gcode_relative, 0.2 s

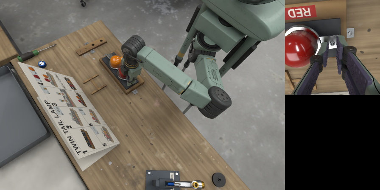R 591 -146 933, 0 0 -100, 19 98 0, 14. Camera 917 151 1714, -37 -23 -90, -71 69 11

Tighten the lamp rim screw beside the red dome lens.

G91 G1 X-0.4 Y2.4 Z-0.2 A0.0 B0.5 C24.9 S13.5
